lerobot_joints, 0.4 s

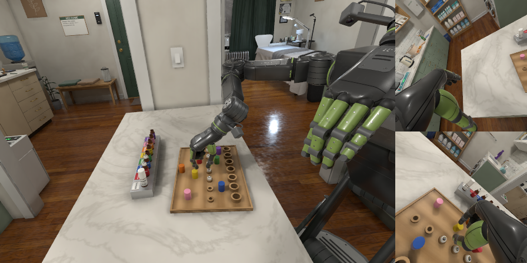R joints 87 51 -99 112 -137 76 -92, 525 -229 72, 5 -2 -100, 95 -31 5, 13, tips 15 27 124, 15 67 125, 7 43 74, -10 41 65, -21 40 59. L joints 113 41 -77 113 82 -98 71, 448 129 335, 0 0 -100, -100 0 0, 96, tips 15 12 123, 21 -106 124, 4 -106 125, -13 -107 122, -28 -104 102. Torso joints 452. Base. Camera 746 290 511, -33 -81 -48, -91 41 -6
{"right_j1.pos": 86.6, "right_j2.pos": 50.8, "right_j3.pos": -98.9, "right_j4.pos": 111.9, "right_j5.pos": -137.2, "right_j6.pos": 75.9, "right_j7.pos": -91.5, "right_grip.pos": 13, "right_thumb_x.pos": 15.1, "right_thumb_y.pos": 27.2, "right_thumb_z.pos": 124.5, "right_index_x.pos": 15.1, "right_index_y.pos": 66.8, "right_index_z.pos": 125.4, "right_middle_x.pos": 6.6, "right_middle_y.pos": 43.0, "right_middle_z.pos": 73.9, "right_ring_x.pos": -9.8, "right_ring_y.pos": 41.1, "right_ring_z.pos": 64.8, "right_little_x.pos": -21.5, "right_little_y.pos": 40.3, "right_little_z.pos": 58.6, "left_j1.pos": 113.2, "left_j2.pos": 40.9, "left_j3.pos": -77.1, "left_j4.pos": 113.3, "left_j5.pos": 82.0, "left_j6.pos": -97.6, "left_j7.pos": 70.7, "left_grip.pos": 100, "left_thumb_x.pos": 15.0, "left_thumb_y.pos": 12.0, "left_thumb_z.pos": 123.1, "left_index_x.pos": 21.1, "left_index_y.pos": -105.6, "left_index_z.pos": 124.2, "left_middle_x.pos": 4.0, "left_middle_y.pos": -106.2, "left_middle_z.pos": 125.3, "left_ring_x.pos": -12.5, "left_ring_y.pos": -106.9, "left_ring_z.pos": 121.5, "left_little_x.pos": -28.1, "left_little_y.pos": -104.4, "left_little_z.pos": 102.2, "t1.pos": 452.1, "forward.pos": 0.0, "left.pos": 0.0, "turn_left.pos": 0.0}

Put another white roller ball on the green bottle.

{"right_j1.pos": 84.5, "right_j2.pos": 49.6, "right_j3.pos": -99.6, "right_j4.pos": 114.8, "right_j5.pos": -139.4, "right_j6.pos": 77.8, "right_j7.pos": -87.3, "right_grip.pos": 13, "right_thumb_x.pos": 15.0, "right_thumb_y.pos": 27.3, "right_thumb_z.pos": 124.5, "right_index_x.pos": 15.2, "right_index_y.pos": 66.7, "right_index_z.pos": 125.6, "right_middle_x.pos": 6.5, "right_middle_y.pos": 43.2, "right_middle_z.pos": 74.1, "right_ring_x.pos": -9.8, "right_ring_y.pos": 40.2, "right_ring_z.pos": 65.7, "right_little_x.pos": -21.0, "right_little_y.pos": 39.3, "right_little_z.pos": 59.1, "left_j1.pos": 113.2, "left_j2.pos": 40.9, "left_j3.pos": -77.1, "left_j4.pos": 113.3, "left_j5.pos": 82.0, "left_j6.pos": -97.6, "left_j7.pos": 70.7, "left_grip.pos": 100, "left_thumb_x.pos": 15.0, "left_thumb_y.pos": 12.0, "left_thumb_z.pos": 123.1, "left_index_x.pos": 21.1, "left_index_y.pos": -105.6, "left_index_z.pos": 124.2, "left_middle_x.pos": 4.0, "left_middle_y.pos": -106.2, "left_middle_z.pos": 125.3, "left_ring_x.pos": -12.5, "left_ring_y.pos": -106.9, "left_ring_z.pos": 121.5, "left_little_x.pos": -28.1, "left_little_y.pos": -104.4, "left_little_z.pos": 102.2, "t1.pos": 452.2, "forward.pos": -0.1, "left.pos": -0.1, "turn_left.pos": 0.0}
